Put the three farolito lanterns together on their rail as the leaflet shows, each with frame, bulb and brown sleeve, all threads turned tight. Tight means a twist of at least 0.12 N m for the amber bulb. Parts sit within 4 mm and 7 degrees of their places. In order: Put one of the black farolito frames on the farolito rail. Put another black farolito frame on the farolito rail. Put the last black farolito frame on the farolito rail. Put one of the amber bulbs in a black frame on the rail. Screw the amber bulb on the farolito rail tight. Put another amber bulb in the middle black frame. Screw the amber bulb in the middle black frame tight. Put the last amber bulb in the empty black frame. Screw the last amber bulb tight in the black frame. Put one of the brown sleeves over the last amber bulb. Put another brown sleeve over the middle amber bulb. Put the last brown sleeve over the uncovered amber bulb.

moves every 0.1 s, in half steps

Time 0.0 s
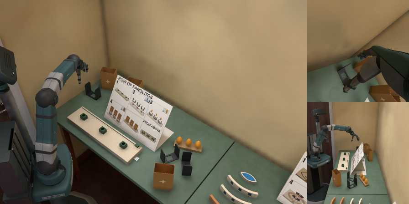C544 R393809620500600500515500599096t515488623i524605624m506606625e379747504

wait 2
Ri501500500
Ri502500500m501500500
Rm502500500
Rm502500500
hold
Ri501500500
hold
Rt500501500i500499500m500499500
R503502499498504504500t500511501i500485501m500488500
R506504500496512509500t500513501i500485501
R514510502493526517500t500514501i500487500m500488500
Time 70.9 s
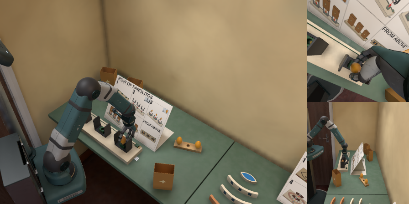C544 R464836515459580457555560558038t515521624i524574625m506574625e437706477

R489500507500384500500t500499500
R489500504500386500500
R490500503500410500500t500505500i500495500m500495500
R496500499500452500500t500505500
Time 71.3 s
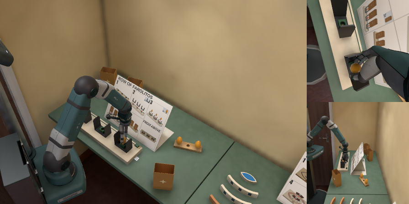C544 R463836515497580440504560580035t515522624i524572625m506572625e435707480

R501500498500510500500i500495500m500495500
R508502496499570502500t500502500i499499500m500499500
R512502494499606502500t500508498i499497499m500496498
R511500493500616500500t501514497i499494499m500493498
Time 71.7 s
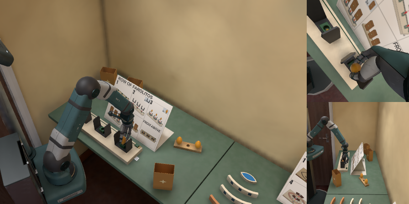C544 R463836515468580449542560567033t515523624i524571625m507572625e436707479

R510500490501616498500t501516496i499493498m500492497
R509500489500614500500i499492498
R507500491500590500500t501507499i499496499m500496499
R505498494500548500500t500499500i500501500m500500501
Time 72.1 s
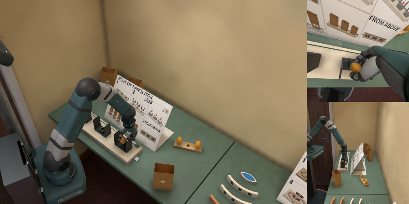C544 R464837514443580482576560524033t516523624i524571625m507571625e438706476

R500498500500490500500t499498500i500503500m500503500
R498500506500430500500t499497500i500503500m500503500
R495500509500394500500t499498500
R491500508500386500500
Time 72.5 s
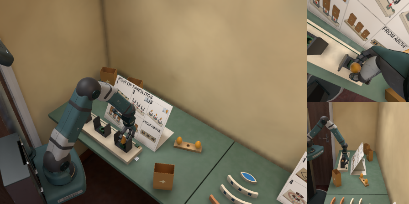C544 R464836514454580461561560552038t515521624i524574625m507574625e437706477

R488500508500386500500
R488500506500386500500t500499500
R490500503500410500500t500505500i499495500m499495500
R496500499500452500500
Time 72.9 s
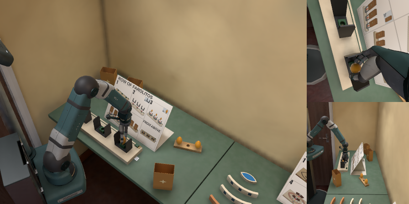C544 R463837515497580440505560580035t515522624i524572625m506572625e435707480

R501500498500510500500t500505500m500495500
R508500496500568500500t500502500i500499500m500499500
R512500494499602502500t501508498i500497499m500496498
R511500493500614500500t501514497i499494499m500493498
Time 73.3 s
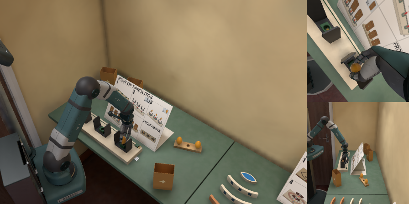C544 R463836515474580446534560572034t515523625i524571625m506572626e436707479

R510500490500614500500t501515496i499492498m500491497
R509500489500614500500t501515496i499492498
R506500489500588500500m499491497
R503498493500546500500
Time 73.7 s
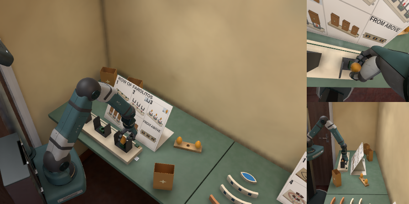C544 R464837514443580481576560525032t516524624i525571625m506571625e438706476

hold
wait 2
R501498498500500500500t500508498i499496499m500496499
R501498498500494500500t499500500i500499500m501500500
R500498503500454500500t500498500i500502500m500502500
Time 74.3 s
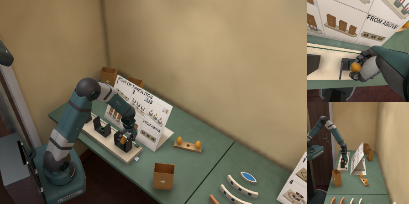C544 R464837514443580482576560524033t517523624i525571625m506571625e438705475

R497498507500412500500t500498500i500503500m500503500
R491500511500390500500
R488500508500386500500t500499500m500501500
R489500507500384500500t500499500
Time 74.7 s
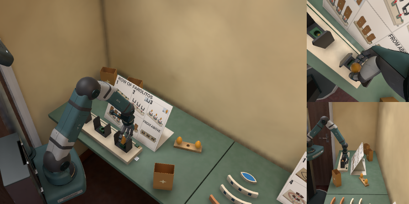C544 R463837515463580453549560563038t517522624i525574625m506574625e436707479

R490500503500392500500t498505500i499496500m500495500
R494500501499430502500t498504500
R497500500499478502500t499504500i499496500m500498500
R504500498500542500500i499500500
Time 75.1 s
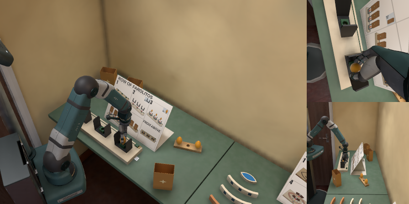C544 R463837515497580440503560580034t516523625i524572625m506572626e435707480

R511500496500590500500t500509498i499497499m500496498
R512500494500612500500t502515497i499494499m500492498
R511500493500616500500t502515496m500491497
R507500491500616500500t502515496i499492499
